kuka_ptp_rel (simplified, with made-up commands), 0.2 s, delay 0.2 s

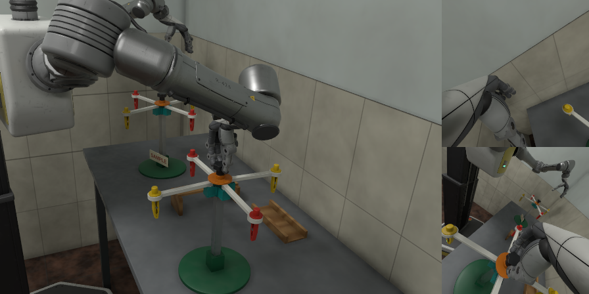R joints 82 125 -112 106 -37 68 75, 323 -518 310, -1 0 -100, 20 98 -1, 27, tips 15 29 134, 26 72 135, 7 71 135, -11 47 60. L joints 68 62 -44 119 62 -93 64, 658 230 432, 0 0 -100, -100 0 0, 104, tips 9 10 133, 25 -112 135, 7 -113 135, -11 -113 131. Torso joints 766. Base. Camera -200 -1175 705, 57 72 -39, 80 -60 5

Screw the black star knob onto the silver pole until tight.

R: PTP_REL {A1 -7.45, A2 4.70, A3 3.75, A4 7.11, A5 -2.89, A6 -16.45, A7 19.58}
R: GRIP(11.7)
R: SET_thumb({thumb_x 0.0, thumb_y -12.1, thumb_z 4.1})
R: SET_index({index_x 0.8, index_y 5.8, index_z 2.6})
R: SET_middle({middle_x 0.4, middle_y 4.9, middle_z 2.0})
L: PTP_REL {A1 0.03, A2 -0.07, A3 -0.05, A4 -0.14, A5 -0.02, A6 0.03, A7 -0.07}
